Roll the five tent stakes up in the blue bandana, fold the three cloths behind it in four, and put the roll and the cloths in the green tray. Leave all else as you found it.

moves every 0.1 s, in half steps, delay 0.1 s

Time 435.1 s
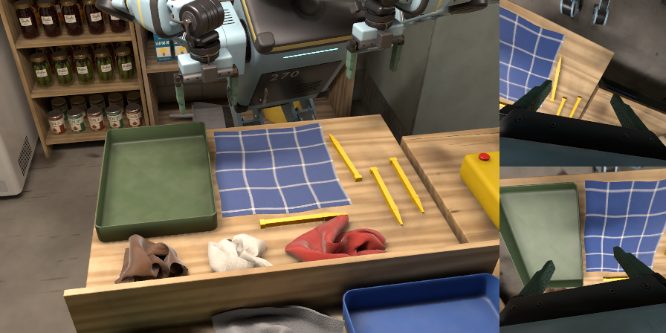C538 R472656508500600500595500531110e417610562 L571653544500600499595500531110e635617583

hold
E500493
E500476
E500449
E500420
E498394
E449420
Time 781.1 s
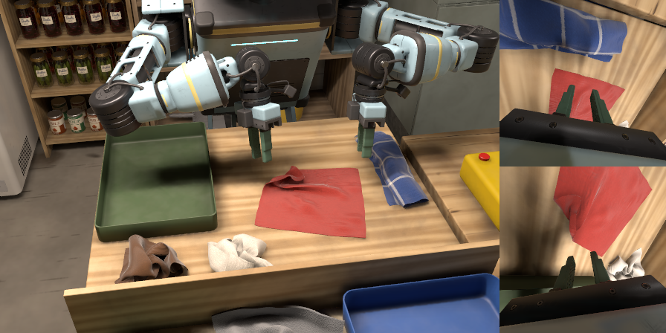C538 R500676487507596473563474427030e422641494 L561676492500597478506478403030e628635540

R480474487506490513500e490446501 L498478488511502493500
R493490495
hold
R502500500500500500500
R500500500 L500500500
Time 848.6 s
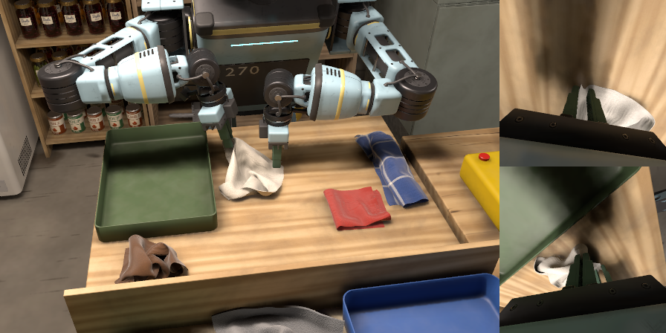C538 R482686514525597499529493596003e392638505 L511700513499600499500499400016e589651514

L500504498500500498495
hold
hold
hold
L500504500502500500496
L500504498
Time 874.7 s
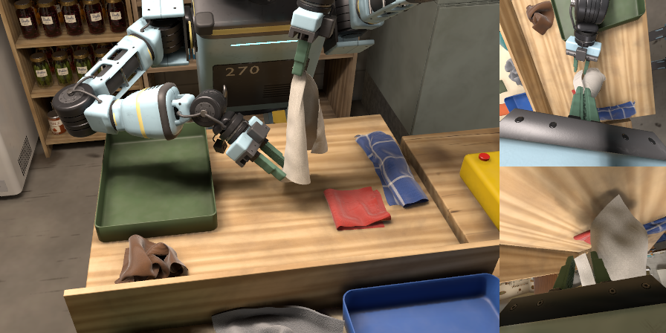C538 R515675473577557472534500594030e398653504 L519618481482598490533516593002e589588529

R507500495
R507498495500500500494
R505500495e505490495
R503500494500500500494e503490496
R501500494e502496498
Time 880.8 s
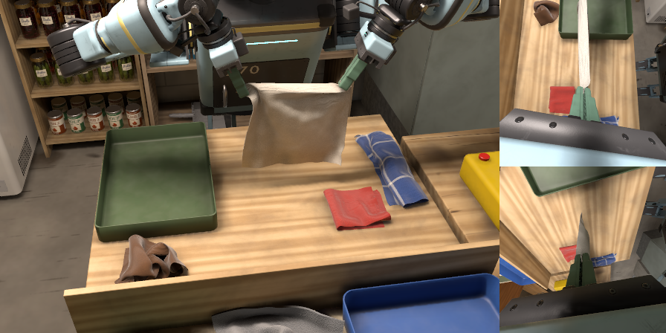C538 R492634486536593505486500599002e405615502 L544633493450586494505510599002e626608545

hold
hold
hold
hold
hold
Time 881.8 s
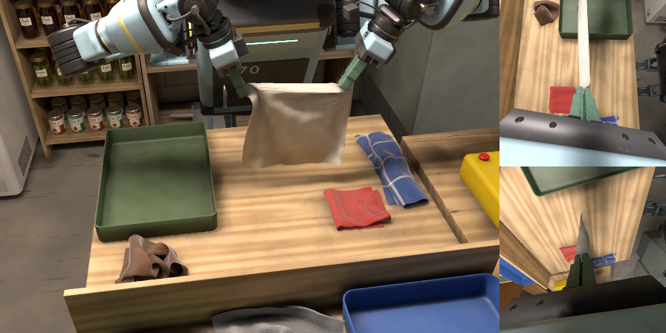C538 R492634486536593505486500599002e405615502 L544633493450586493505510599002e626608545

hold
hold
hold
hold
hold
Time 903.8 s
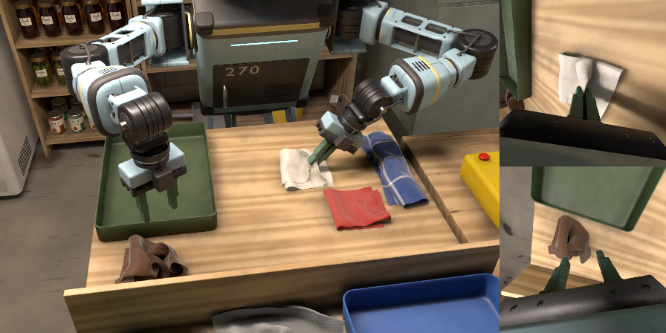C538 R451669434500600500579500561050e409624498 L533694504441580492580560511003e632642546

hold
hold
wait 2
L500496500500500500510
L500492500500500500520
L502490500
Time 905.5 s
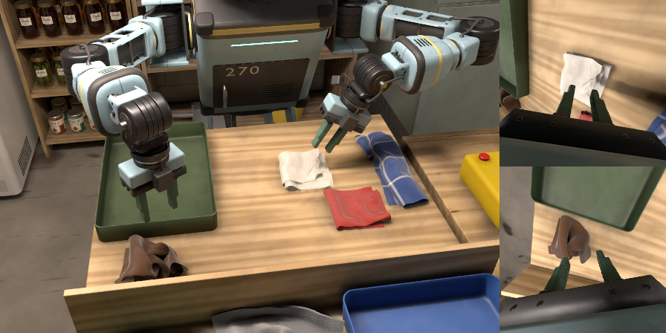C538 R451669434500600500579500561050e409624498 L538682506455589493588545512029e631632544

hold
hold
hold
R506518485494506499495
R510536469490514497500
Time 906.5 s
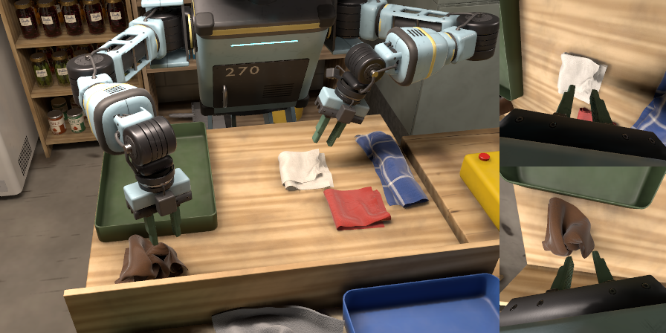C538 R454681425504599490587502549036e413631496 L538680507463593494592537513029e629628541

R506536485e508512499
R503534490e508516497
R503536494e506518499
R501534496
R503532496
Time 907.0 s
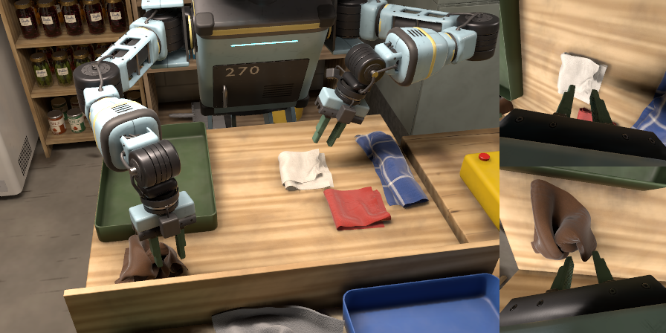C538 R456691421504599487589502546036e415635495 L538679507463593494592537513029e629628541

R502522498
R500506498
hold
hold
hold
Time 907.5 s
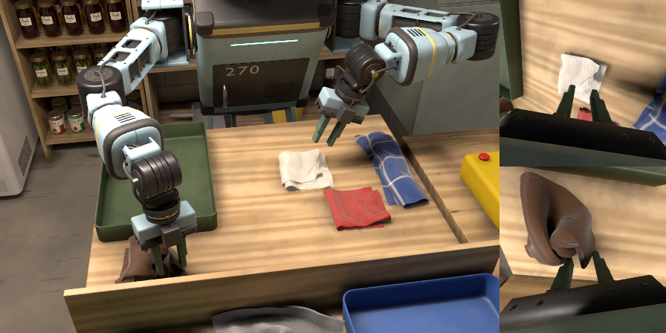C538 R456694421504599487589502546036e415637495 L538680507463593494592537513029e629628541

R502500500500500500493
hold
R500500500500500500493
R500500500500500500493
R500500500500500500494
hold
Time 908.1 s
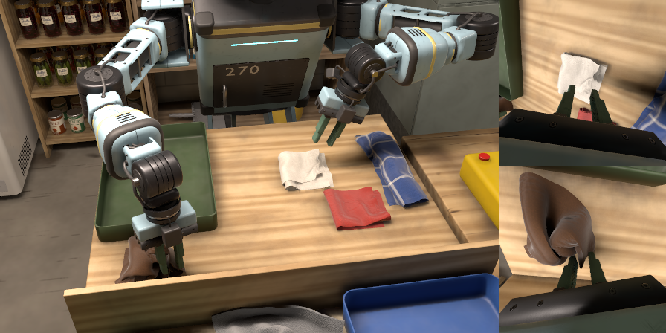C538 R456694421504599487589502546019e416637495 L538680507463593494592537513029e629628541

hold
hold
R500500500500500500493
hold
R500500500500500500496
hold
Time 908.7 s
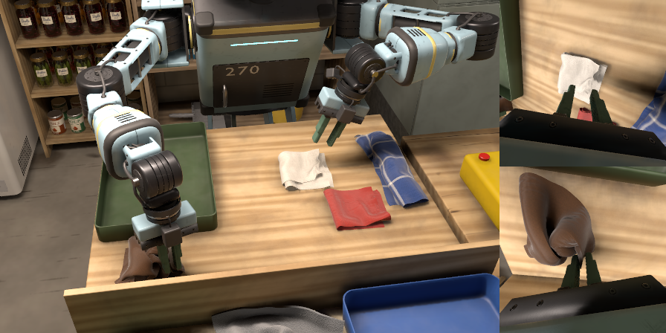C538 R456694421504599487589502546007e416637495 L538680507463593494592537513029e629628541

R500500500500500500497
hold
hold
hold
R500500500500500500497
R502486502 L503496494496504501500
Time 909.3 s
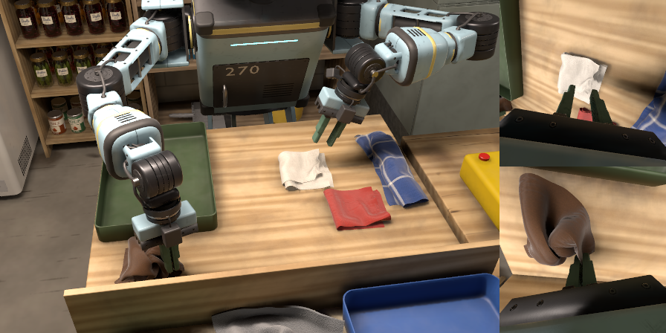C538 R456694421504599487589502546003e416637495 L538680507463593494592537513029e629628541

R507460505498498498500 L506488485490512503500
R511442508496496497504 L511482479485518506500
R513438510498496498500 L513480478483520506500
R513440510498496498500 L513480478481520505500
R515440510499496496500e495466503 L511480475481520505500
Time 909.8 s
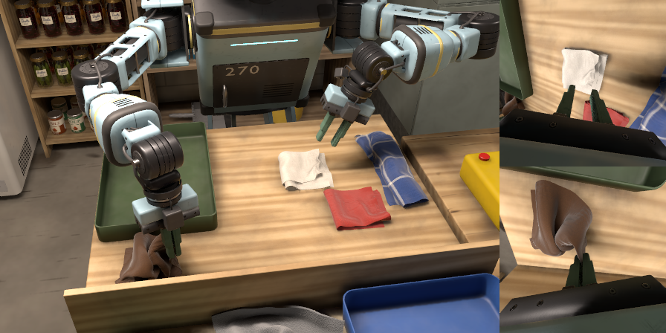C538 R458682423506599486587502548003e414631496 L541676502459590489591541495029e632629545

R518440513499496496500 L507482477481520504500
R526442516499494496500 L503484478479520503500
R530444516499494496500 L501486478477520503500
R534444519501492496500 L501488478477522503500e503498506
R534446519499492496500 L499488480478522501500
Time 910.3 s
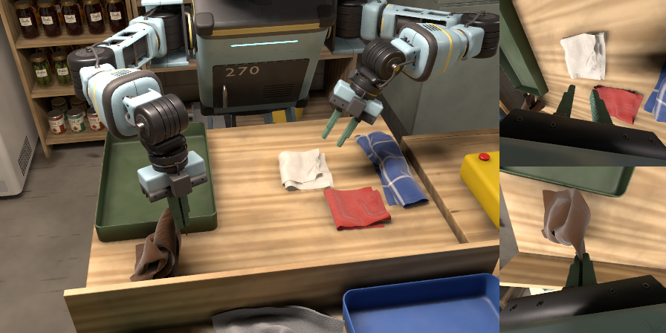C538 R465666427511598484585499553003e414624496 L542671496453586481586541470029e633630547

R534446519499492496500 L499486480478520501500
R534444519499492496500 L499486480475520503500
R536446519499492496500 L499488480477522503500
R537446521499494496500e516468502 L499488480477522503500
R537448523498494498500 L497488479477520503500
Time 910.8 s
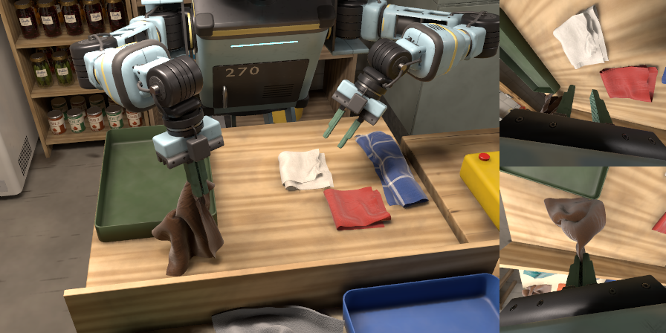C538 R475651432516597484581497559003e418617497 L542668490446580473577533445029e634631549

R541448528501490496500 L493488481476520501503
R547452537503486494500 L491492481474518498500
R553452544501484494500 L489494480474516498500
R558456548501484496500 L487494480474516500500
R556456550503484496500 L486494482474516500504
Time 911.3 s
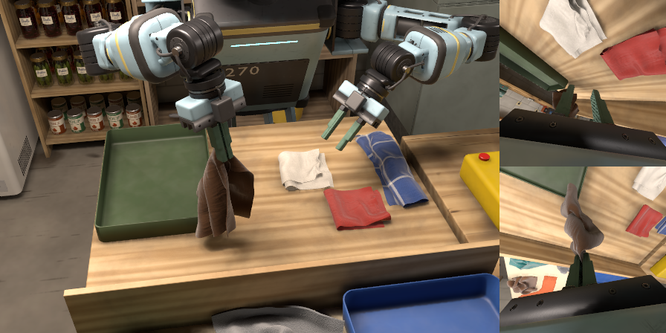C538 R487637441522597486573494568003e423611497 L539665485441573465565517426032e634634548

R553460552503484496500 L488494482474516498500
R546468551503486494500e509482505 L490494486480514499500
R533478553503486494500 L493498493
R523486554503488494500 L496500497498500500500
R517494553503488494500
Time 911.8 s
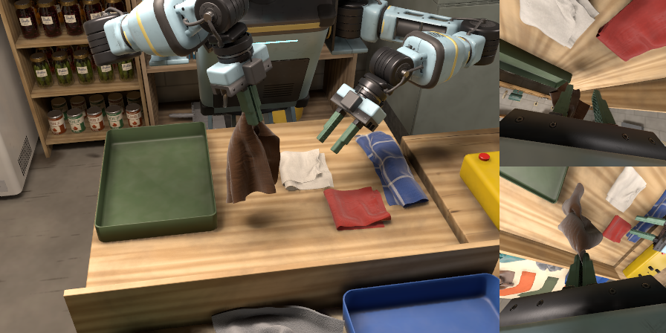C538 R499629454526596491564490576003e425607498 L537664482437567460557504418036e634635548

R511496540501490496500
R505498519
R501500504
hold
hold
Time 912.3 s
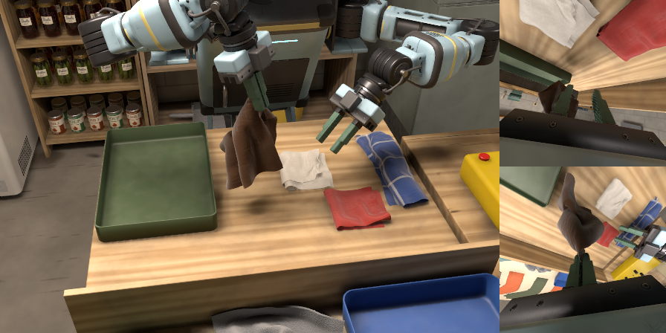C538 R501628463530595493559487580003e423608498 L537664482438567460557504418036e634635548

hold
hold
hold
hold
hold
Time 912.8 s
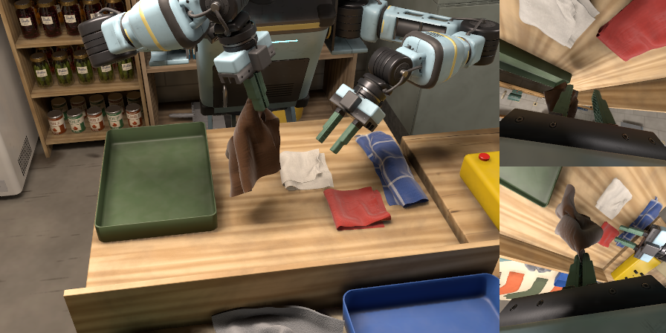C538 R501628462530595493559487580003e423608498 L537664482438567460557504418036e634635548

hold
hold
hold
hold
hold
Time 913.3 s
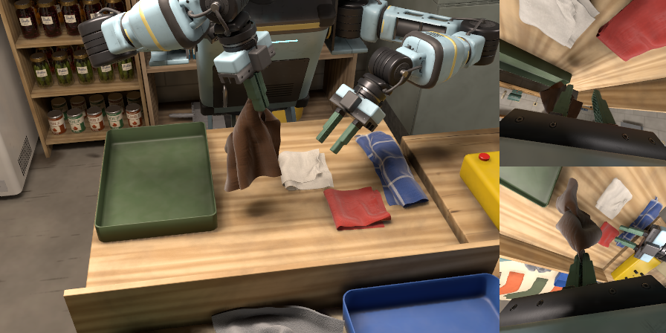C538 R501628462530595493559487580003e423608498 L537664482438567460557504418036e634635548

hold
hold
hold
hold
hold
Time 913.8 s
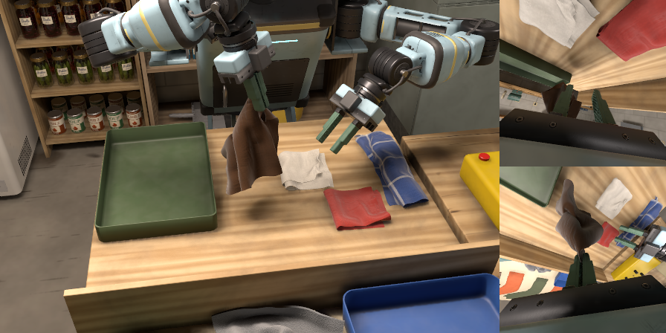C538 R501628462530595493559487580003e423608498 L537664482438567460557504418036e634635548

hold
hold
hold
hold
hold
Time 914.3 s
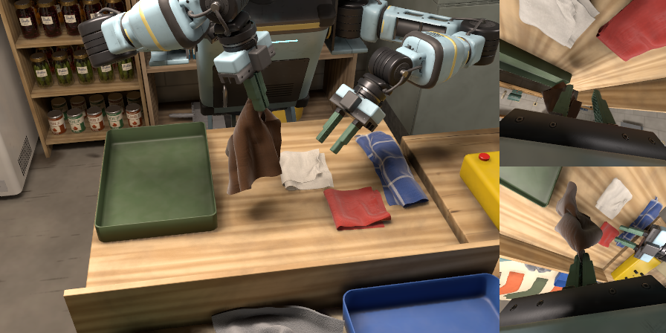C538 R501628462530595493559487580003e423608498 L537664482438567460557504418036e634635548

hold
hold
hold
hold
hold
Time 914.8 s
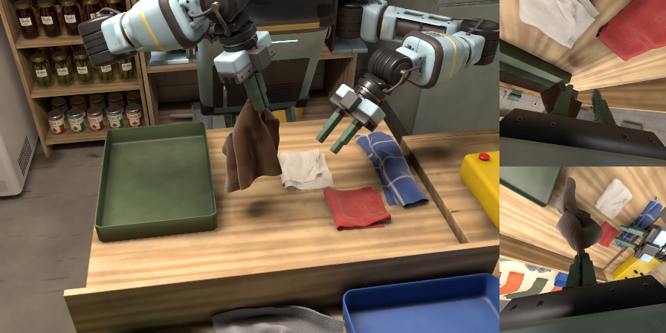C538 R501628462530595493559487580003e423608498 L537664482438567460557504418036e634635548

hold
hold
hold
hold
L482502496497512504500
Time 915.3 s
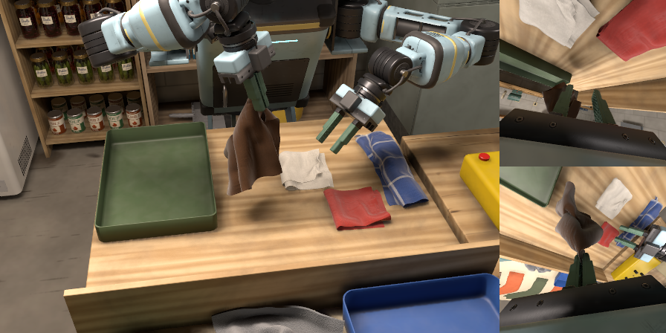C538 R501628462530595493559487580003e423608498 L537664482438567460557504418036e634635548

L465506493495524505500
L457508492495530507500
L457506492495530507500e480516471
L457506492493528507500
L456506494493528507500
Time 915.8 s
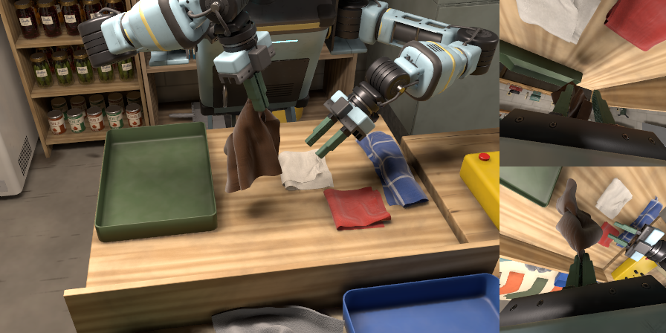C538 R501628462530595493559487580003e423608498 L528665480428563471539503408036e630638542

L458506494495528507500
L462504495495526507500
L476504497495516503500
hold
L500498500500500500500
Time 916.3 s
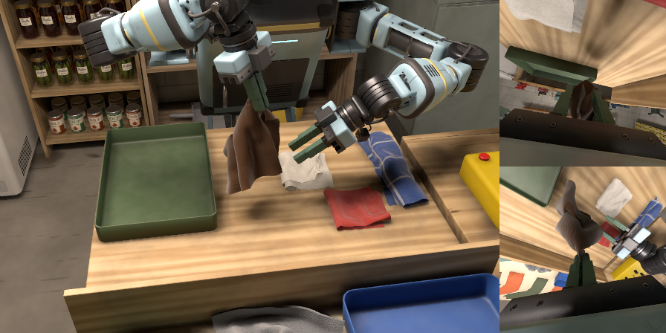C538 R501628462530595493559487580003e423608498 L518667478419557486517500402036e622645534

hold
L500500500
hold
hold
hold
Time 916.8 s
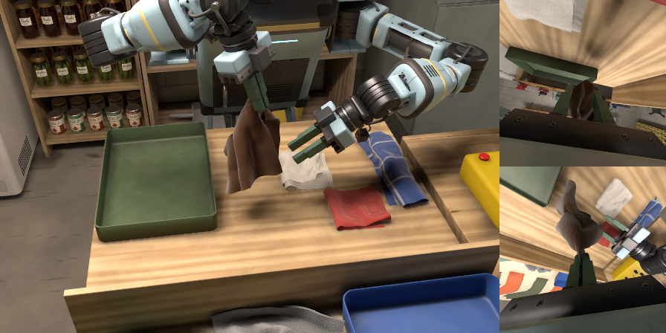C538 R501628462530595493559487580003e423608498 L518667478419557486517500402036e622645534

hold
hold
hold
hold
hold
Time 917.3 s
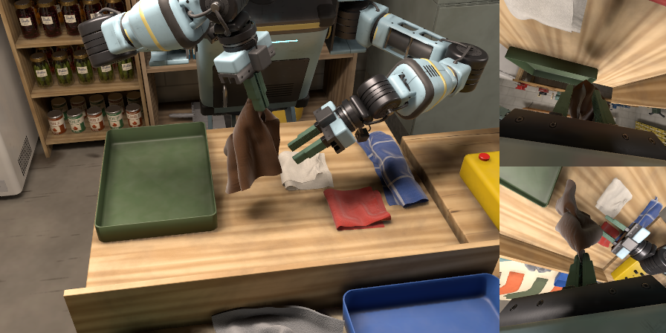C538 R501628462530595493559487580003e423608498 L518667478419557486517500402036e622645534

hold
L486504496
L471510494500500500497
L465512493
L467512491e477496479
L467510491
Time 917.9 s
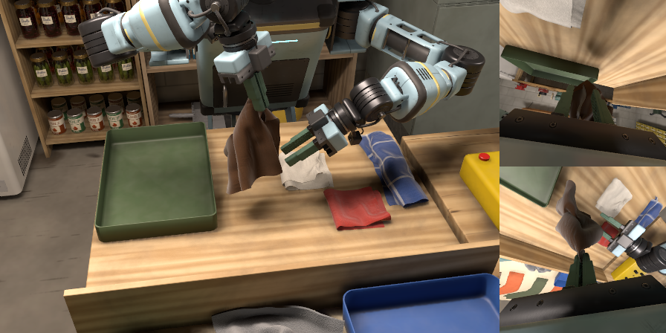C538 R501628462530595493559487580003e423608498 L512669477419557486517500401033e618645530

L467508491500500500497
L467512493
L469510494
L480506495
hold
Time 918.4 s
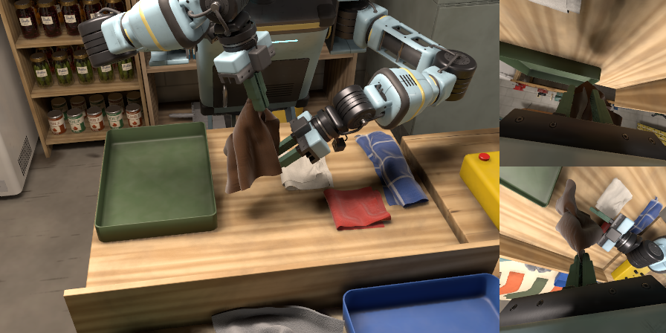C538 R501628462530595493559487580003e423608498 L504671475419558486517500401030e612646525

hold
hold
hold
L500498498500500500486
L500496498500500500470
hold
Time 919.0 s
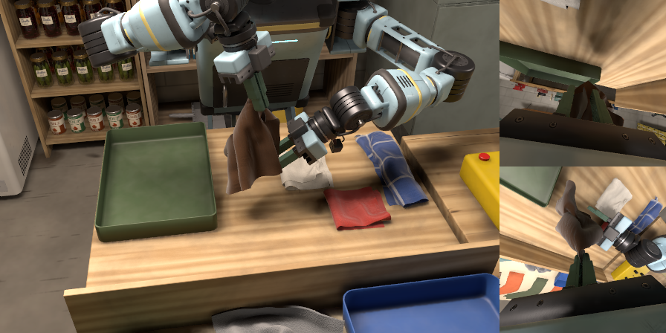C538 R501628462530595493559487580003e423608498 L504671475419558486517500401026e612646525

hold
hold
hold
hold
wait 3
R496502501503504496500 L528490502501500494500
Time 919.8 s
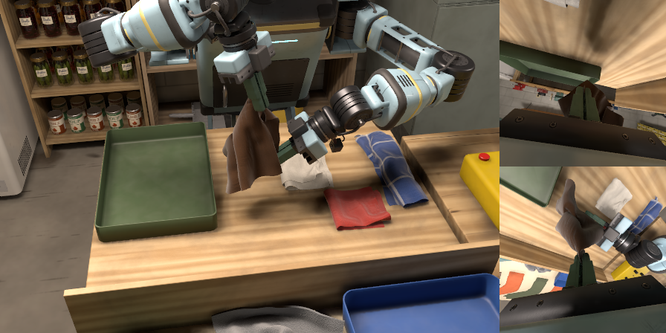C538 R501628462530595493559487580003e423608498 L504671475419558486517500401002e612646525

R489502505505508493500 L554478503502500486500
R487504506505508493500 L566472503502500482500e528460518
R487504508505508493500 L564472503502500482500e528460520
R489504507507510493500 L562472504504502482500e524466519
R489504507507510493500 L558470504504502482500e516466514
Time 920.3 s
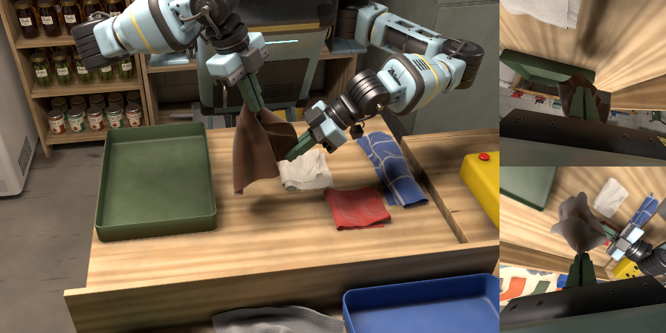C538 R499629464535594495563481575003e417610499 L518665475427568487517500402002e619637530

R487506508507510493500 L550466501503502480500
R487506508507510493500 L540462499503502480500
R487504508509510493500 L534458501503502478500
R486506510511510493500 L530458500503504478500
R486506510509510493500 L528456500503504478500
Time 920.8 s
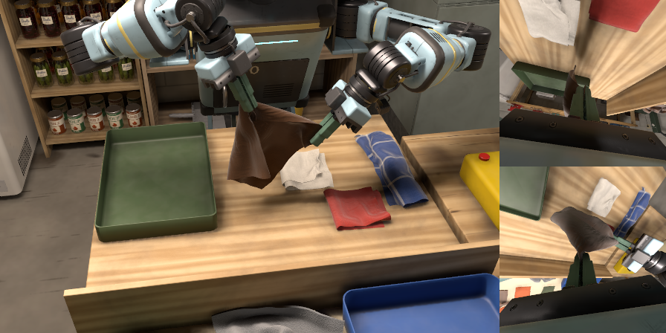C538 R496630466540592498568472568003e412613499 L529656476439579490516500401002e620629531

R489506509509510493500e477506507 L526456500503502478500
R491506509511510495500 L520456501501502478500
R492508511511510495500 L514456500499500476500
R492510511511508495500 L510456499497500475500e471444494
R492508511513508494500 L508454501497500475500
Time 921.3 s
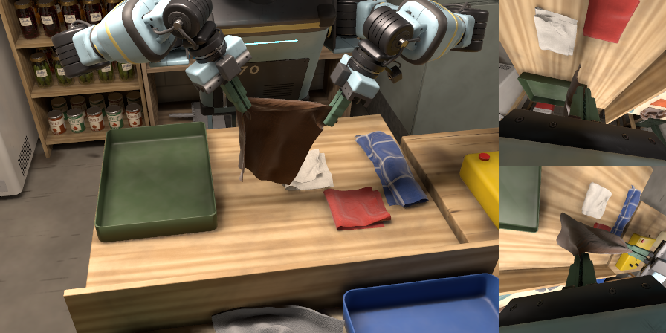C538 R493632469545589503573461557003e406616501 L536642476459591492514498401002e613614529

R494506511513510494500 L508452501497500475500
R495506509511510495500 L508456499497498479500
R497504506 L504472501498498488500
L502490500
hold
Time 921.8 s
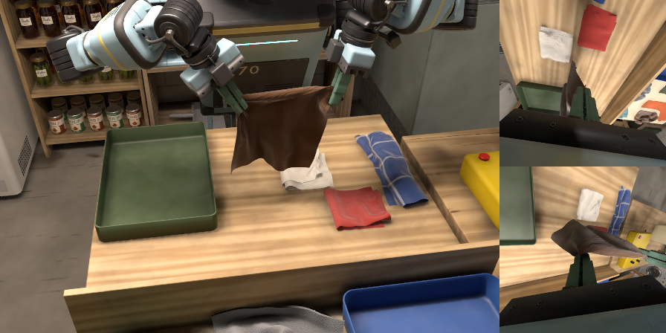C538 R491634471549587507575454548003e404618501 L537632477475596490514493401002e607605528

hold
hold
hold
hold
hold
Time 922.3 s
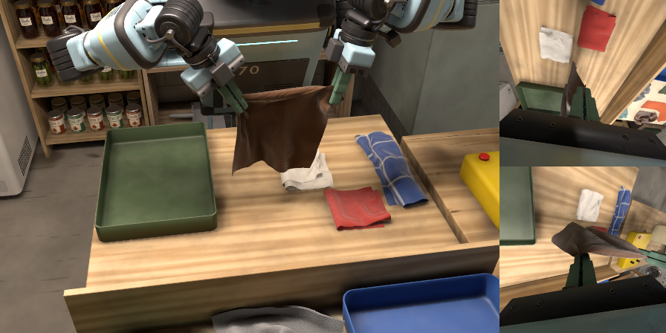C538 R492634471549587507575454548003e404618501 L537632476475596490514493401002e607605528

hold
hold
hold
hold
hold
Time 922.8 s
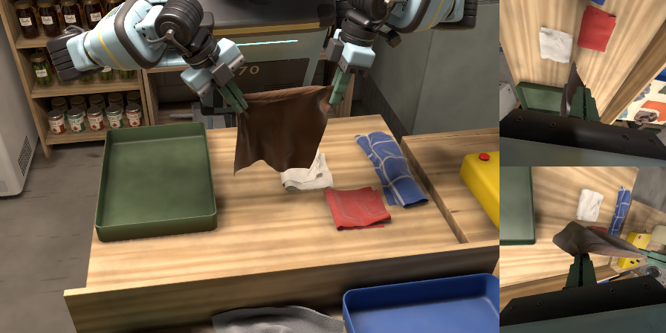C538 R492634471549587507575454548003e404618501 L537632476475596490514493401002e607605528

hold
hold
hold
hold
hold
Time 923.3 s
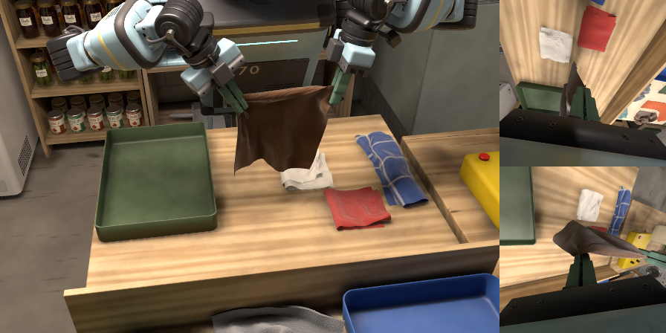C538 R492634471549587507575454548003e404618501 L537632476475596490514493401002e607605528

hold
hold
hold
R498500500500500500510 L490492499500500498500
R496498499500500500519 L480482497
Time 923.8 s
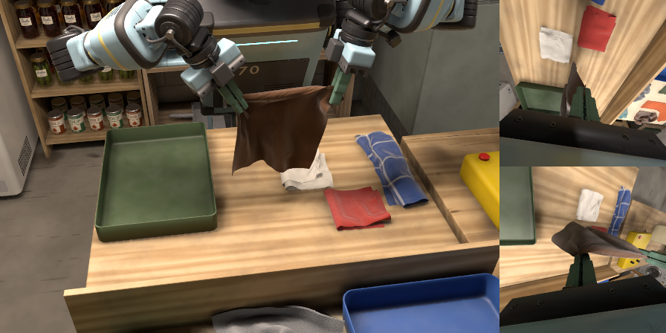C538 R492634471549587507575454548003e404618501 L537632476475596490514493401002e606605528

R490496499 L474478496500502498500
R484492498500498498509 L473476494500500498500
R472484496494490497500 L467474493500500498500
R458480494489480494506 L463470491498500498500
R448480493487474494500 L459470490498500498500
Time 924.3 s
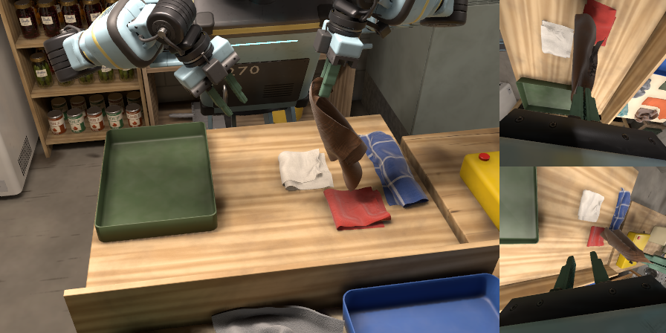C538 R487631470550586507571455553034e400619503 L530626475477597490513493401002e597600525

R446488493487474494500 L461472491500500498500e451474491
R457502492483474492500 L467478491500500498500
R469520494481474489500e463520519 L475484493
R475530493479474489500e465526517 L479490493500500498500
R477536493479476489500 L481492493
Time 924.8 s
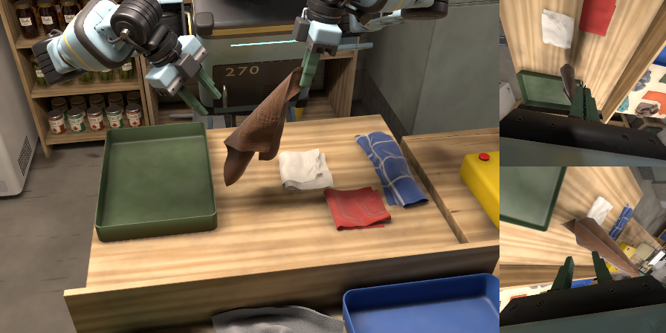C538 R476631469555584506554459573035e393622506 L521620473479597490514493401002e588596523

R479540493479476489500 L480492495
R479542493479476489500 L484492496
R479540493479474489500 L490496497500500498500
R478540495479474489500 L496498499
R478540495479474489500
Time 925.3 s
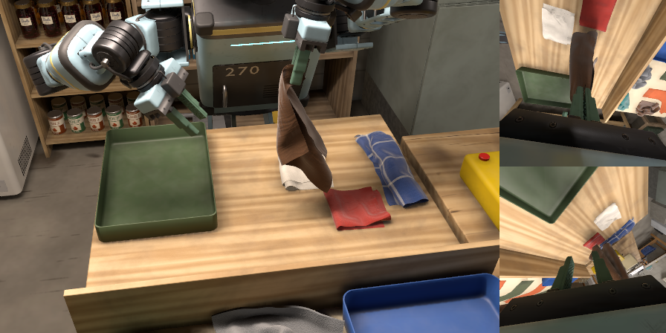C538 R469642467563578503529473592035e383634512 L517618472481598491513493401002e581595522

R480536495481478489500 L500500500
R488522496489486494500
hold
hold
R500500500500500500500
